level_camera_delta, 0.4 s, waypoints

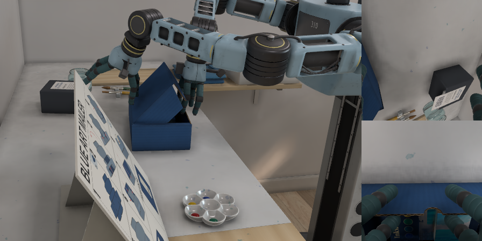R 38 408 1110, -13 99 -3, 15 -1 -99, 50, tips 19 -33 131, 19 33 131, -19 34 131, -19 -33 131. L -176 344 1059, -45 84 30, -89 -43 -14, 112, tips 18 67 131, 19 -67 131, -19 -75 127, -19 66 131. Base. Camera 486, 2 38 92, 100 -5 0

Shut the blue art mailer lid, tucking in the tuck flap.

R500503500500500500501t500499499i500500500m500498500r500500500 L564450512487494474500i500500500m500509504r500501500 B500500500
